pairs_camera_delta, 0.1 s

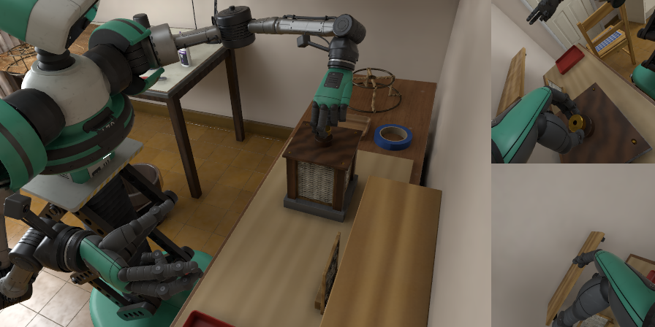R -94 102 509, 90 -38 19, 41 62 -67, 96, tips 15 -12 123, 23 106 124, 6 106 125, -10 40 67, -22 39 60. L 186 -85 872, 11 77 63, 48 -60 64, 24, tips 16 -27 124, 24 -66 125, 6 -66 124, -10 -40 62, -21 -39 56. Base. Camera 1533, -10 -77 -63

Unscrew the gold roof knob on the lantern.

R: position x=+0 y=-1 z=+0 thumb thumb_x=+0 thumb_y=+0 thumb_z=+0 index index_x=+0 index_y=+0 index_z=+0 middle middle_x=+0 middle_y=+0 middle_z=+0 ring ring_x=+0 ring_y=+0 ring_z=+0 little little_x=+0 little_y=+1 little_z=+1 | L: position x=-1 y=+0 z=+0 rotation rx=-3.3 ry=-22.9 rz=-18.3 grip=-15 thumb thumb_x=+2 thumb_y=-16 thumb_z=-5 index index_x=-1 index_y=+9 index_z=-2 middle middle_x=+0 middle_y=+8 middle_z=-2 ring ring_x=+0 ring_y=+0 ring_z=-2 little little_x=+1 little_y=+0 little_z=-1 | base forward=+0 left=+0 turn_left=+0.0
